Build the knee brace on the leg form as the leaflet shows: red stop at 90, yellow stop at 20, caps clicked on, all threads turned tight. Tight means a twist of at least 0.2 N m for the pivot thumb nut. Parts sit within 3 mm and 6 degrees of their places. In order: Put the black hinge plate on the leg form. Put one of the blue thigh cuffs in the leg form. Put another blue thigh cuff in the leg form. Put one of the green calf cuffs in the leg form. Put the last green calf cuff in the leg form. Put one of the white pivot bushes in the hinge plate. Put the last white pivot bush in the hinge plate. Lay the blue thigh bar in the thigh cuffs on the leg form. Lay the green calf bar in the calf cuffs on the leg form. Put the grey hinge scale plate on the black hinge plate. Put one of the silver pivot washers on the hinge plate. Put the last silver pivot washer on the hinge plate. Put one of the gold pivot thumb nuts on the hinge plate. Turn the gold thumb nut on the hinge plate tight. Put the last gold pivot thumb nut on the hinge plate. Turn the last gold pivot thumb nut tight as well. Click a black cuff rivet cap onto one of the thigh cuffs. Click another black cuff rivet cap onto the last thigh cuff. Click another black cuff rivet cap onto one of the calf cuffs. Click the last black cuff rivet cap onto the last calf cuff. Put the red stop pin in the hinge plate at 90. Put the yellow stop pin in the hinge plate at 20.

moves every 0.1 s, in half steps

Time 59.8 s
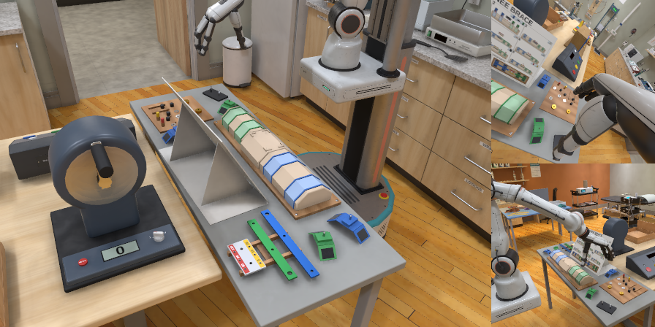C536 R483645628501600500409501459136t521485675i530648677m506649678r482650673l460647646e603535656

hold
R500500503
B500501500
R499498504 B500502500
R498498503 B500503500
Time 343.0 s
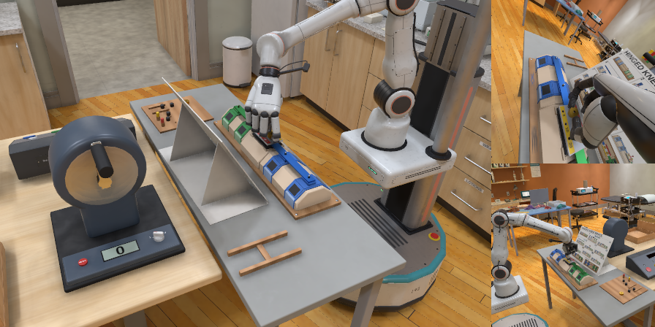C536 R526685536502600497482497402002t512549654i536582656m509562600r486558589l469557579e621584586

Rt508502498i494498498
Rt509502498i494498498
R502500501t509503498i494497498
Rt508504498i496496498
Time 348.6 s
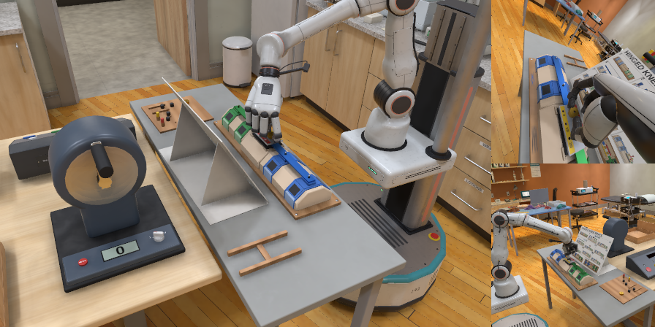C536 R526685537502600497482497402000t511550654i538580656m509562600r486558589l469557579e621584586

Rt506502498i496498498
Rt507502498i495498498
Rt508502499i494498498
Rt509502499i494498498
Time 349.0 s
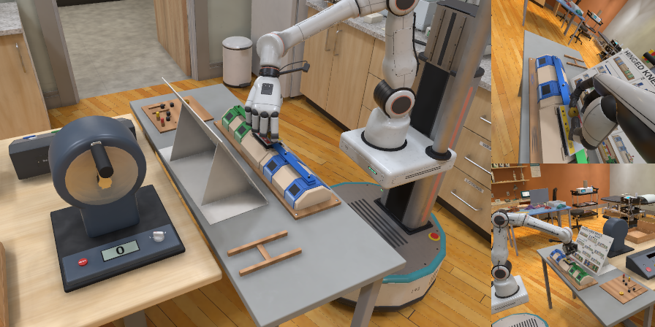C536 R526685536502600497482497402004t515547654i533583656m509562600r486558589l469557579e621584586

R502500501t509503498i495497498
Rt508504498i495496498
Rt506505498i497496498
Rt503498500i498502500
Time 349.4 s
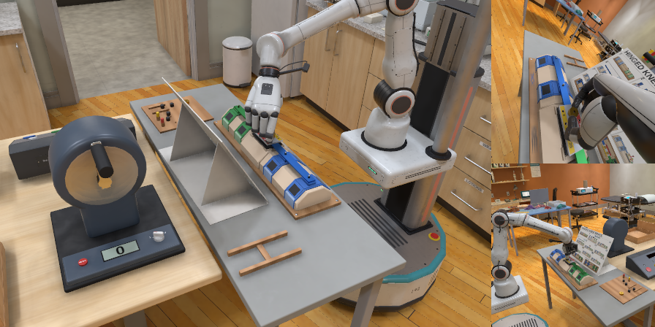C536 R526685536502600497482497402008t523544654i525585656m509562600r486558589l469557579e621584586

Rt502495500i500505500
Rt500495500
Rt495497500i505503500
Rt489501500i510499500
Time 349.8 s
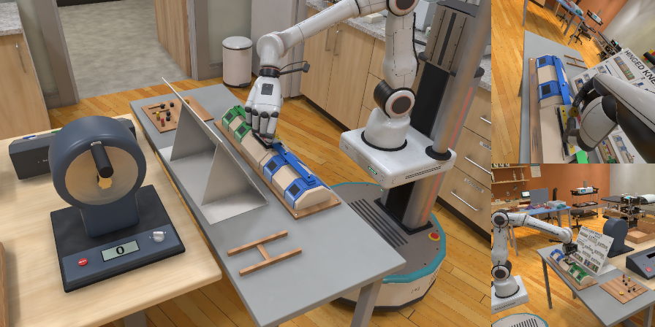C536 R526685537502600497482497402015t522540654i527590656m509562600r486558589l469557579e621584586

Rt486505500i513496500
Rt489506500i511494500
Rt495506499i504494499
Rt502507499i498493499
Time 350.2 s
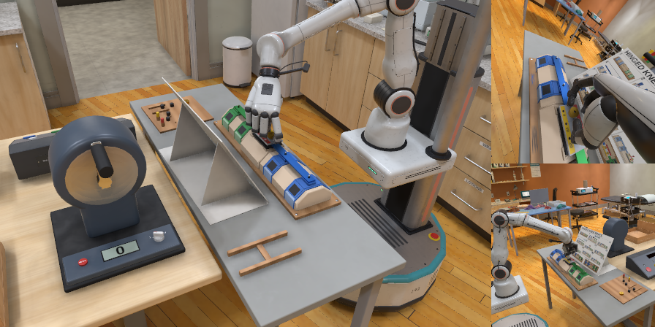C536 R526685537502600497482497402006t508546654i541584656m509562600r486558589l469557579e621584586

Rt505508499i495493498
Rt506505500
hold
Rt505502499i496497499
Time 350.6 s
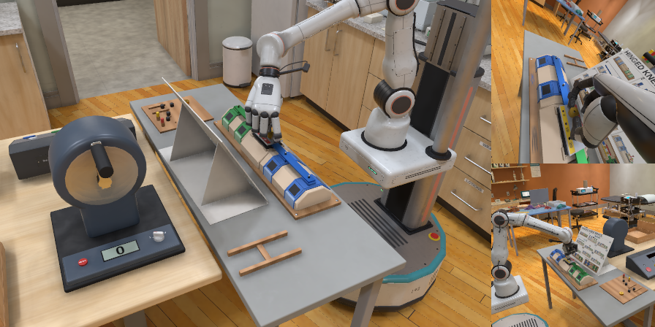C536 R526685537502600497482497402000t511550654i538581656m509562600r486558589l469557579e621584586

Rt506502498i495498498
Rt508501498i495498498
Rt509502498i495498497
Rt509503498i494497498
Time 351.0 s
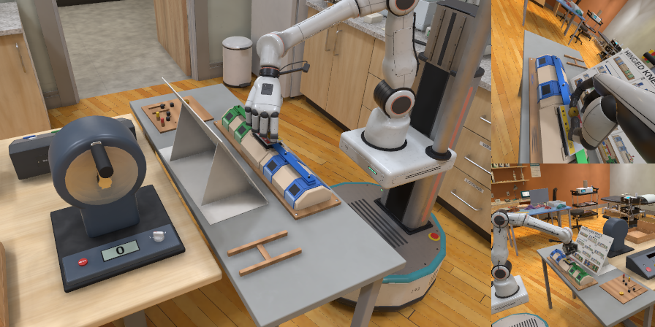C536 R526685536502600497482497402005t515547654i533583656m509562600r486558589l469557579e621584586

Rt508503498i494497498
Rt507504498
Rt504499500i498501500
Rt502496500i499504500
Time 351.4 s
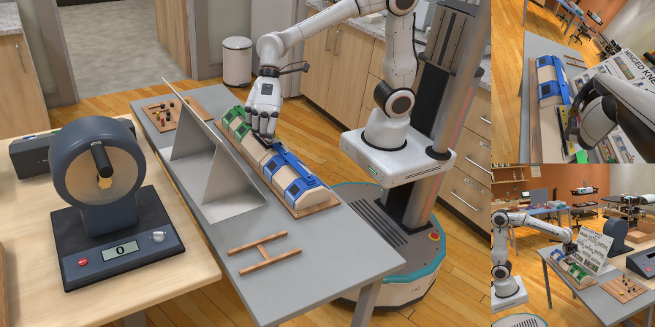C536 R526685536502600497482497402009t523544654i526586656m509562600r486558589l469557579e621584586

Rt501495500i500505500
Rt497496500i502504500
Rt492499500i508500500
Rt487503500i513496500
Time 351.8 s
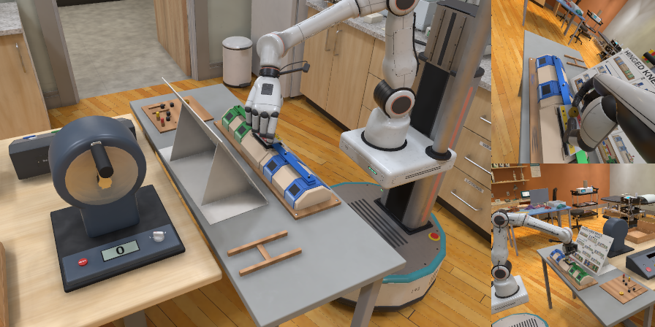C536 R526685537502600497482497402016t520539654i529591656m509562600r486558589l469557579e621584586

Rt487506500i513494500
Rt492507500i506494500
Rt499507500i500494499
Rt504508499i496493498
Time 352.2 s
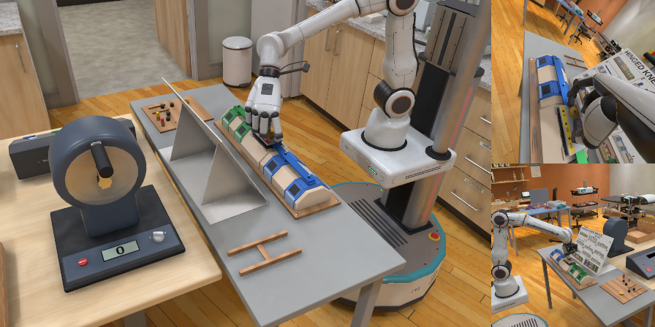C536 R526685537502600497482497402004t508547654i540583656m509562600r486558589l469557579e621584586

Rt505507499i495493498
Rt505504499i497496499
Rt505502499i497497499
Rt506502499i496498498
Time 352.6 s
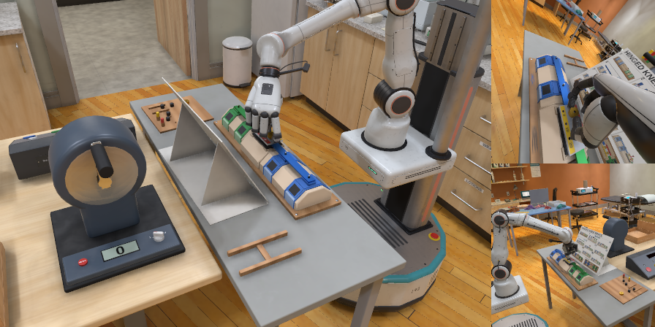C536 R526685537502600497482497402000t511550654i537581656m509562600r486558589l469557579e621584586

Rt508501499i495498498
Rt508502498i494498498
Rt509502498i494498498
Rt509503498i495497498
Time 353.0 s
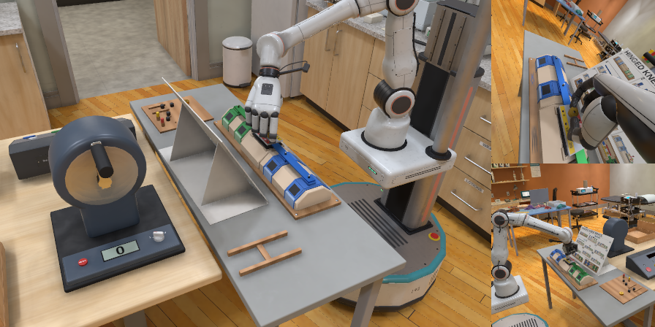C536 R526685536502600497482497402006t517546654i530584656m509562600r486558589l469557579e621584585

Rt508504498i496496498
Rt506505498
Rt503497500i498503500
Rt501495500i499506500
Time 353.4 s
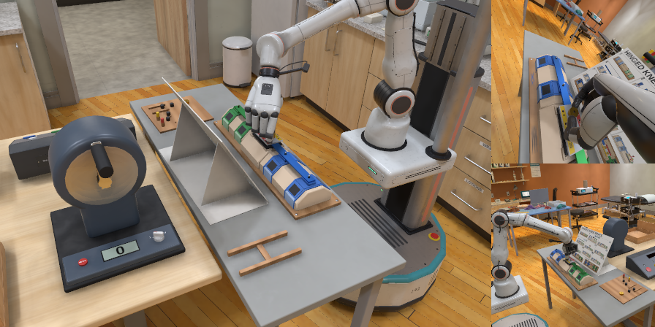C536 R526685536502600497482497402009t524544654i526586656m509562600r486558589l469557579e620584585

Rt499495500i501505500
Rt494498500i506502500
Rt488502500i511498500
Rt486505500i513495500
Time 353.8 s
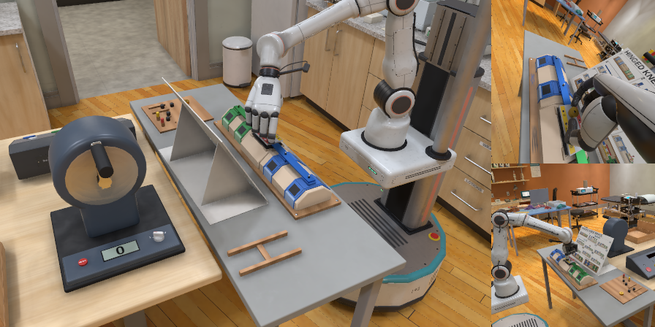C536 R526685537502600497482497402014t517540654i532590656m509562600r486558589l469557579e621584586

Rt490506500i509494500
Rt497506499i503494499
Rt502507499i497493498
Rt505508499i495492498
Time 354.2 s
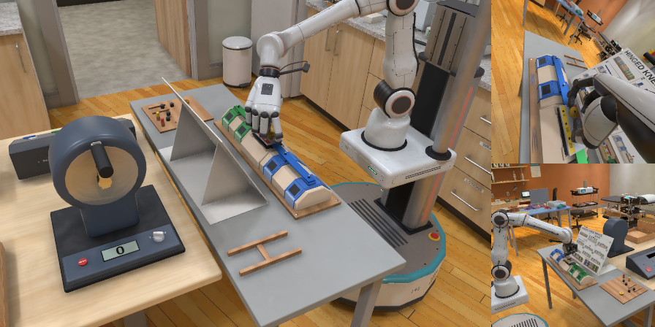C536 R526685537502600497482497402004t508547654i540583656m509562600r486558589l469557579e621584586

Rt505505500i496495499
Rt505503499i497497499
Rt506502499i497498498
Rt507502498i495498498
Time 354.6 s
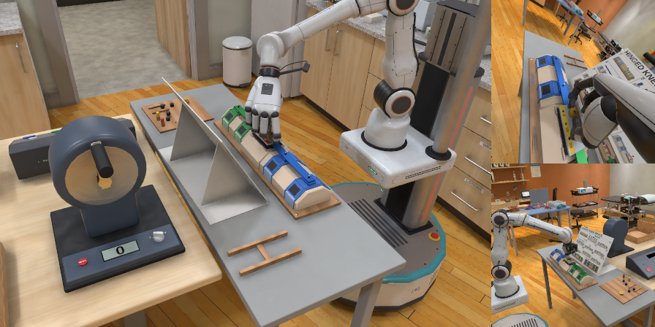C536 R526685537502600497482497402001t512549654i537581656m509562600r486558589l469557579e621584586

Rt508502498i494498498
Rt509502498i494498498
Rt509503498i495497498
Rt508504498i495497498
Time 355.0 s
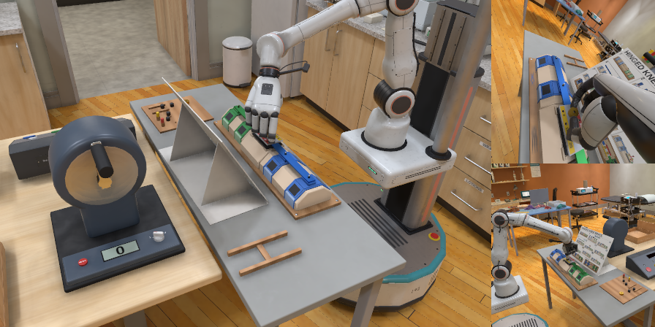C536 R526685536502600497482497402006t518546654i530584656m509562600r486558589l469557579e621584586

Rt507504498
Rt504498500i498502500
Rt502496500i500504500
Rt500495500i500505500
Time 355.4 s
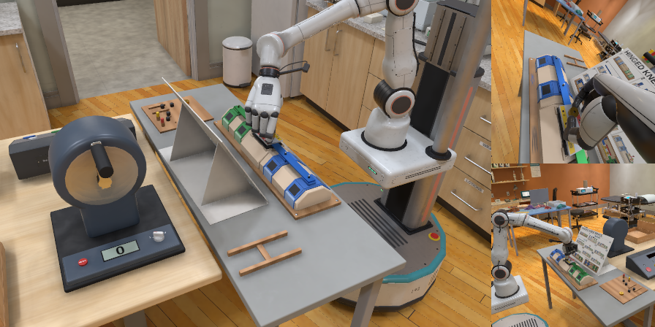C536 R526685536502600497482497402010t524543654i525587656m509562600r486558589l469557579e621584586

Rt496497500i503503500
Rt490500500i509500500
Rt486504500i513496500
Rt488506500i512494500
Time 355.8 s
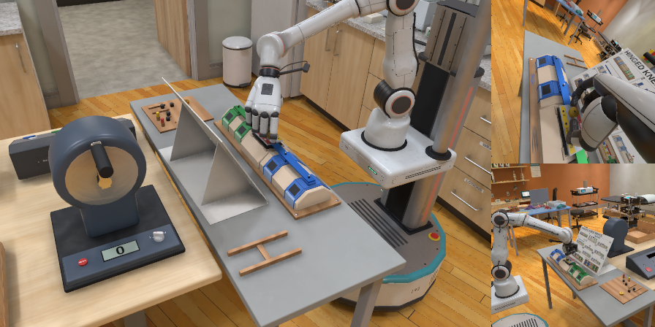C536 R526685537502600497482497402014t517540654i533590656m509562600r486558589l469557579e621584586

Rt494506500i505494500
Rt501507500i499494499
Rt505508499i496493498
Rt506506499i496494498
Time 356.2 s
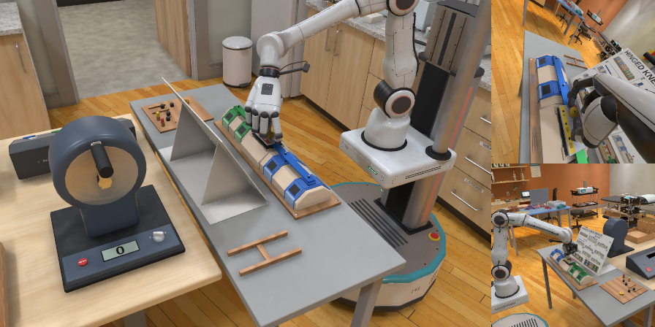C536 R526685537502600497482497402002t509549654i539582656m509562600r486558589l469557579e621584586

Ri497496499
Rt505502499i496497499
Rt506502498i495498498
Rt508501498i495498498
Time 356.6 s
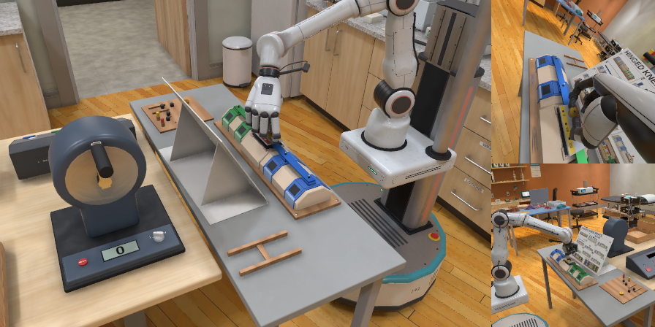C536 R526685536502600497482497402002t513549654i535582656m509562600r486558589l469557579e621584586

Rt508502498i494498498
Rt509503498i495497498
R502500501t508503498i495497498
Rt508504498i496496498
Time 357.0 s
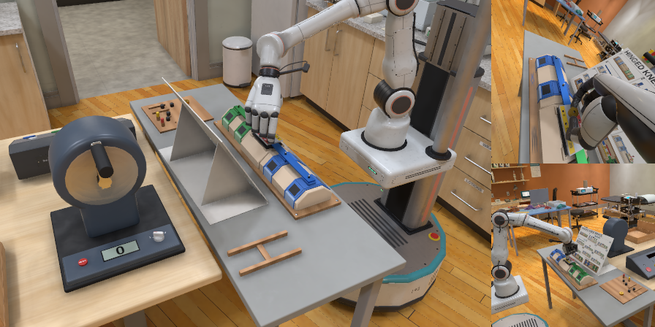C536 R526685536502600497482497402007t520545654i528585656m509562600r486558589l469557579e620584586

Rt504499500i497501500
Rt502497500i498503500
Rt501495500i500505500
Rt499496500i502504500
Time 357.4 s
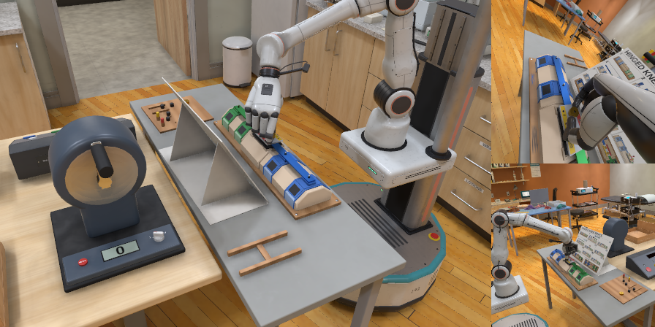C536 R526686536502600497482497402012t524542654i525589656m509562600r486558589l469557579e621584586

Rt493499500i507501500
Rt487503500i511497500
Rt486506500i513495500
Rt491506500i508494500
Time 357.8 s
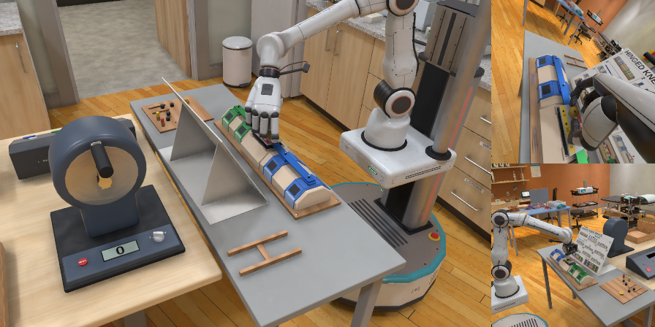C536 R526686536502600497482497402012t514542654i535588656m509562600r486558589l469557579e621584586

Rt498506499i502494499
Rt504507499i497493498
Rt505508499i495493498
Rt505504500i496496499
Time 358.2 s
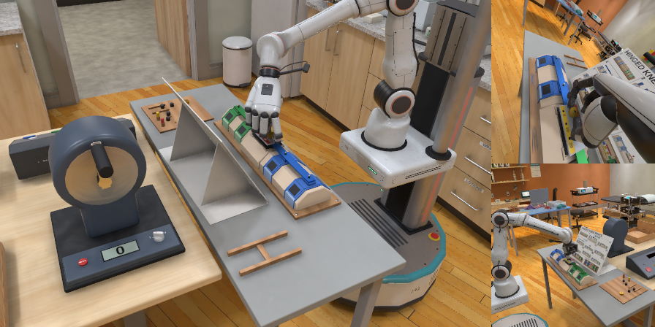C536 R526686536502600497482497402000t510550654i538580656m509562600r486558589l469557579e621584586

Rt505503499
Rt506502499i496498498
Rt507502499i495498498
Rt508501499i494498498
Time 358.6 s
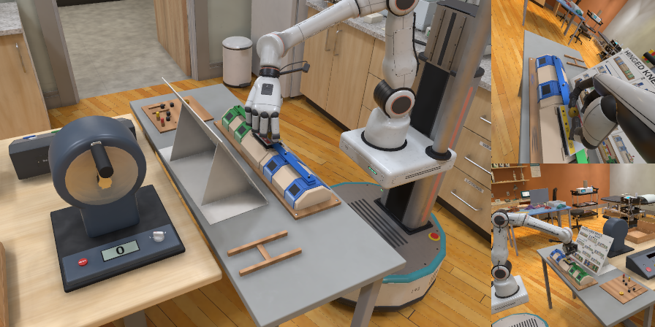C536 R526685536502600497482497402003t513548655i535583656m509562600r486558589l469557579e621584586

Rt509502498i495498498
Rt509503498i495497498
Rt508504498i495496498
hold
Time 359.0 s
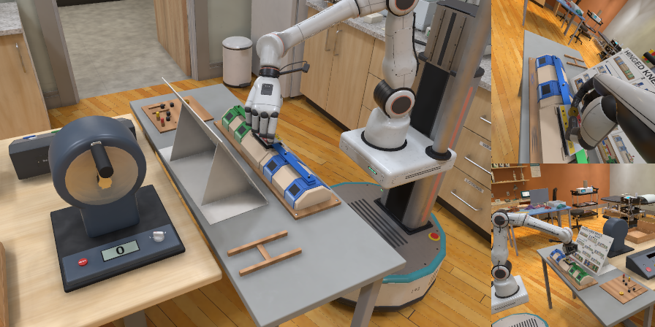C536 R526686536502600497482497402008t521545655i527585656m509562600r486558589l469557579e620584585

Rt503498500i498502500
Rt502495500i500505500
Rt500495500
Rt495497500i505503500
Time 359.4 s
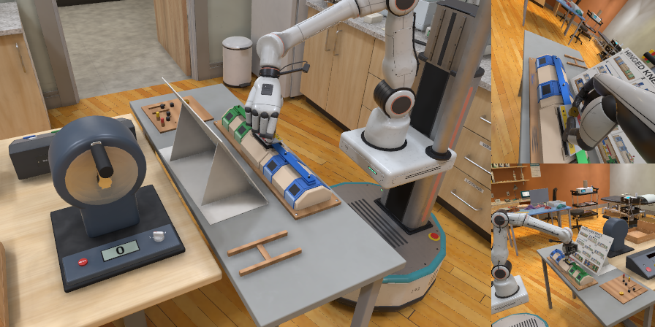C536 R526686536502600497482497402013t524541654i525589656m509562600r486558589l469557579e621584586

Rt489501500i510499500
Rt486505500i513496500
Rt488506500i510494500
Rt495506499i504494499
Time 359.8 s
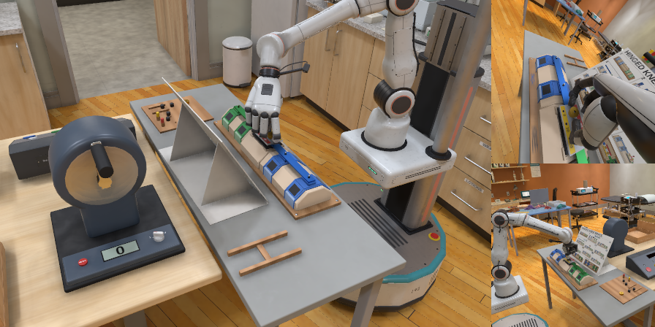C536 R526686536502600497482497402009t509544655i540586657m509562600r486558589l469557579e621584586

Rt502507499i498493499
Rt506508499i496492498
Rt506505499i496495498
hold
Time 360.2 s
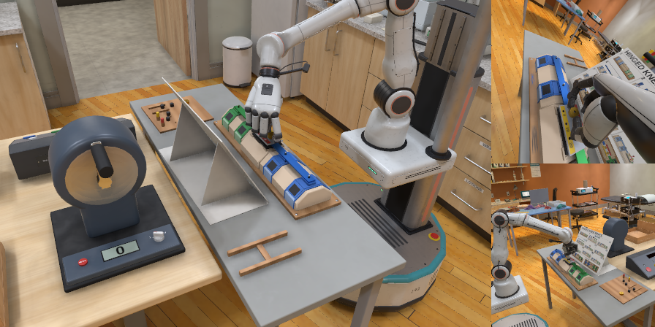C536 R526686536502600497482497402000t511550654i538580656m509562600r486558589l469557579e621584586

Rt504503499
Rt505503499i497497498
Rt505502499i496498498
Rt506502499i496498498
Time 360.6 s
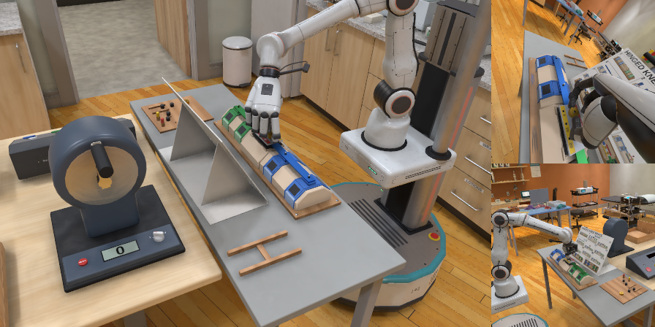C536 R526686536502600497482497402002t512549654i536582656m509562600r486558589l469557579e621584586

Rt506502498i496497498
Rt506503498
Rt506503498i497497498
Rt502498500i499502500
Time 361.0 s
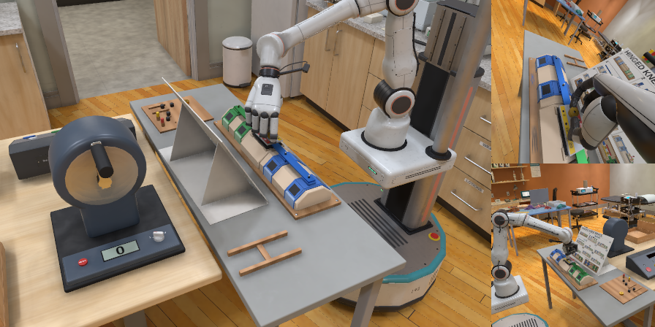C536 R526686536502600497482497402005t516546654i532584656m509562600r486558589l469557579e620584585

Rt500496500i501504500
Rt499495500i502505500
Rt497497500i502503500
Rt495500500i505500500
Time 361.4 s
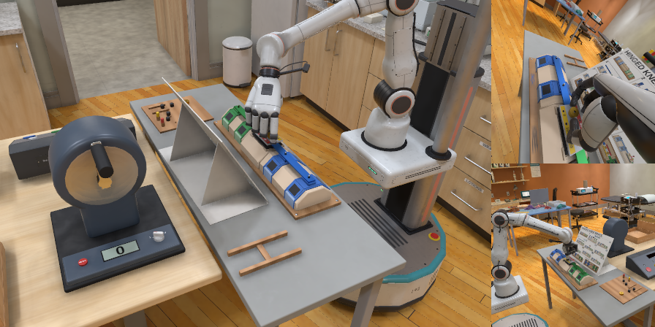C536 R526686536502600497482497402012t516542654i533589656m509562600r486558589l469557579e621584586

Rt493503500i507497500
Rt493504500i506496500
Rt497505500i503496500
Rt501506500i499495499
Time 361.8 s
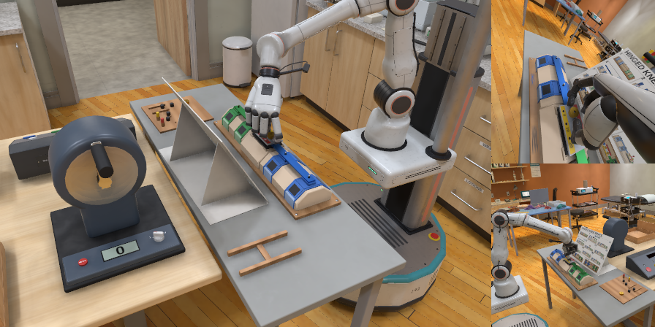C536 R526686536502600497482497402007t508545654i541585656m509562600r486558589l469557579e621584586

Rt505507499i496493498
Rt505507499i495493498
Rt505504499
Ri497496499
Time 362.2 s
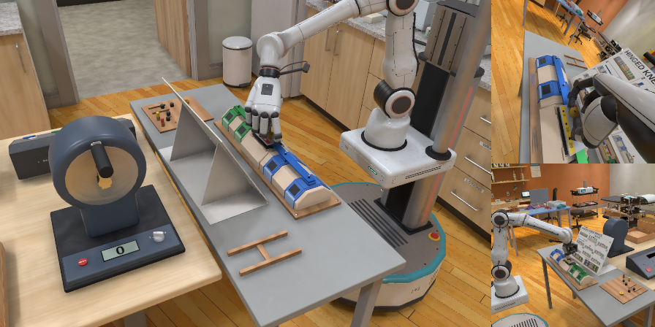C536 R526686536502600497482497402001t510549654i538581656m509562600r486558589l469557579e621584586

hold
hold
Rt504504499i498496498
hold
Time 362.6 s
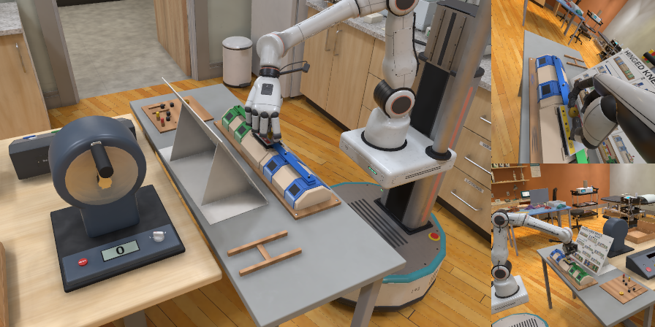C536 R526685536502600497482497402002t511549655i537581657m509562600r486558589l469557579e621584586

Ri497496498
hold
Ri498496498
Rt502503498i500497498
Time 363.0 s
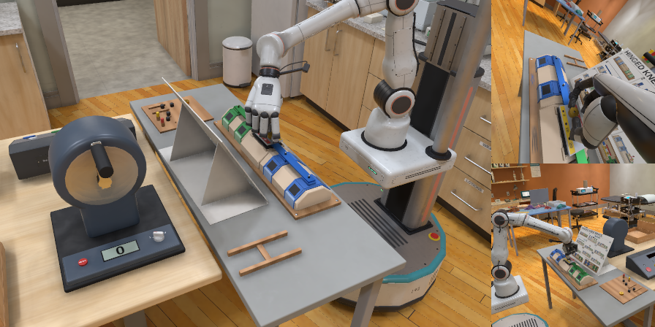C536 R526685536502600497482497402002t512548655i536582657m509562600r486558589l469557579e621584586

Rt499499499i502501499
Rt497496500i503504500
Rt499495500i501505500
Rt504494500i496506500
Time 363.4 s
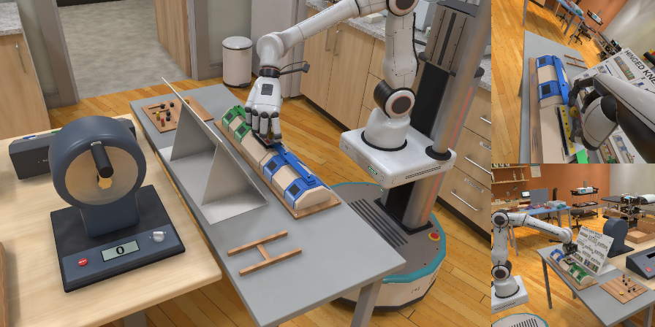C536 R526686536502600497482497402006t510546654i539585656m509562600r486558589l469557579e621584586

Rt510495500i491505500
Rt512496500i489504500
Rt499500500i501500500
Rt500501500i498501500m500500503r500500502l500500501
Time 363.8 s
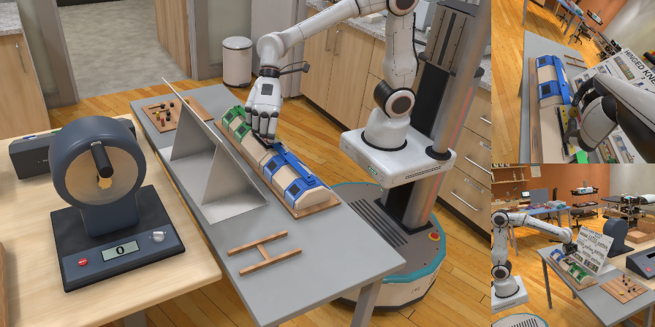C536 R526686536502600497482497402015t520540654i530591656m509562600r486558589l469557579e621584586

Rt504501500i495502500m500500506r500498504l500500502
Ri494502500r499499504l500500502
R500498500502500501500t504499500i497502500l500500502
R500498500504500501500i498501500l500500502
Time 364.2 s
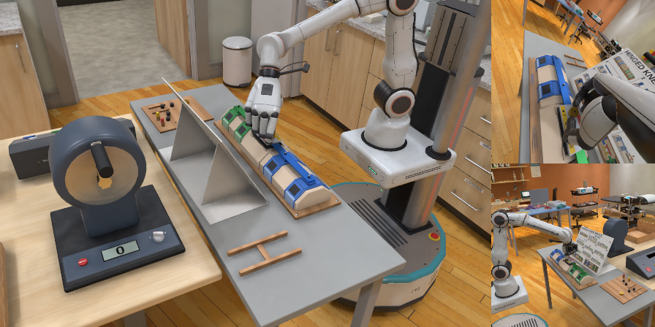C536 R526686536502600498482498402016t524540654i525593656m509562605r486557593l469557582e621584585

R500498500506500502500r500500501
Rl501499501
Rl501499501
Rl501499501
Rt500505500i500495500l501499501
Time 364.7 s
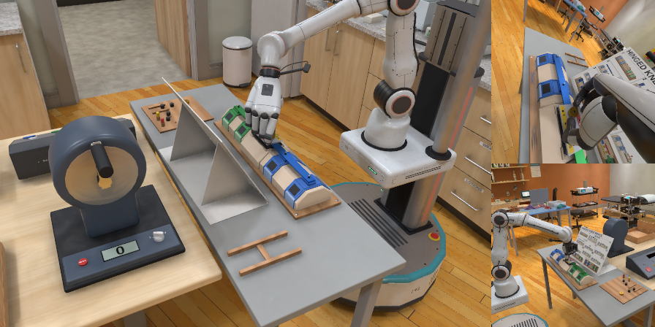C536 R526686537501600500482501402017t524540654i524593656m509562606r486557594l470556583e621584585

hold
Ri500495500
Rt500497500i500495500
Rt500497500i500495500
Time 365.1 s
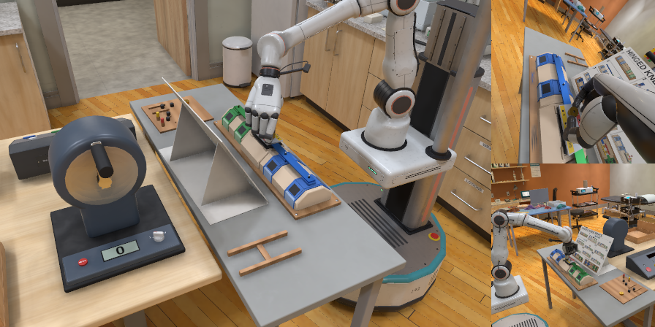C536 R526685537501600500482500402010t524543655i525587657m509562606r486557594l470555584e621584585

Ri500495500
Rt501505499i501496498m500500499r500500498l500500499
Rt502511496i502492495m500499495r500500496l500501497
Rt502516494i503488492r500500496l501501496
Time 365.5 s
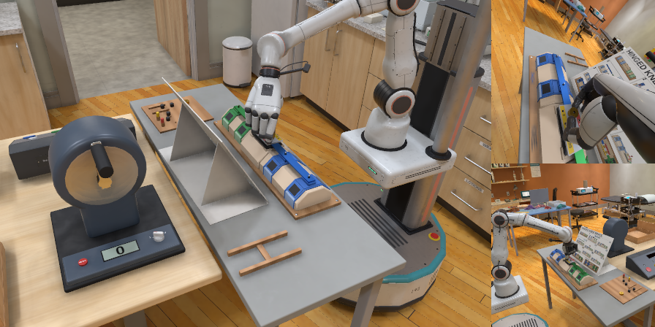C536 R526686537501600500482501402008t524543654i526584656m509562604r486557592l470556583e621584585

Rt501514495i502488494m500500495r500500496l501501496
Rt501514495i502487494m500500495r500500496l501501497
Rm500500496r500501496l501501497
Rm500500496r500501496l500501497
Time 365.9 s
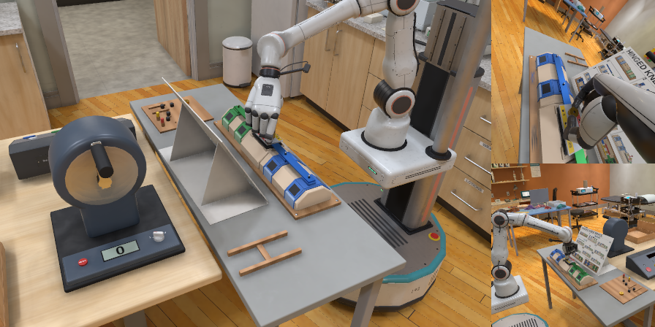C536 R526686537501600500482500402007t524545654i526584656m509562597r486557587l470557578e621584585

Rm500500496r500501496l500501497
Rm500500496r500501496l500501497
R502498501500506500500m500501496r500501496l500501497
R500500503500520500500
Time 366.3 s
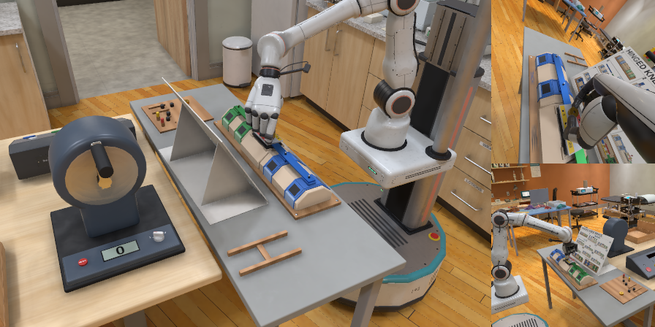C536 R526686537501600500481500402007t524545654i526584656m509562592r486558583l469559574e622584585

R500500503500532500500m500502498r499502498
R502500504499536502500
R503500502499538502500
R503500502500538500500m500500499r500502499l500500499
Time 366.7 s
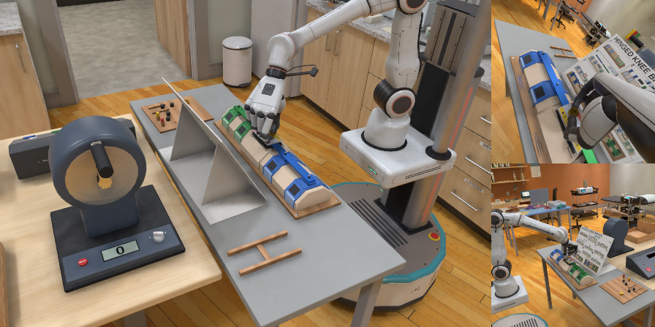C536 R526686537502600499455500411008t524545654i526584656m509564590r486560580l469559573e629583586

R502500501500536500500
R502500501500536503500
R503500502502536501500
R503500502502536501500
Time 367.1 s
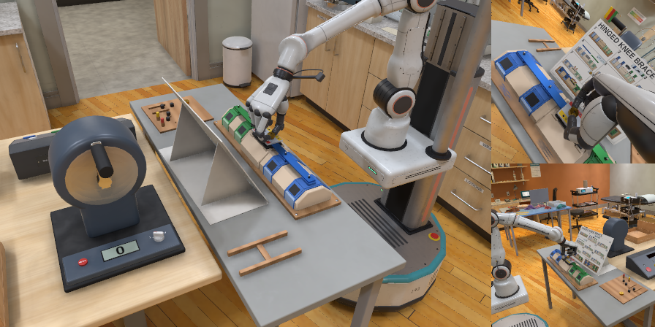C536 R526686537502600499433501426007t524545654i526584656m509564589r486561579l469559572e636583588

R503500502502538501500
R503500502500538503500
R503500502499536502500
R504500501500536500500
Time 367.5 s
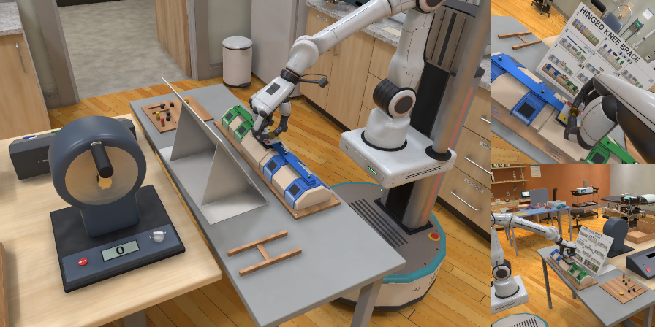C536 R526686537501600498414500448007t524545654i526584656m509564589r486561579l469559572e642583589

R504500501502534501500
R504500501502534501500
R504500501500534500500
R504500501501536498500
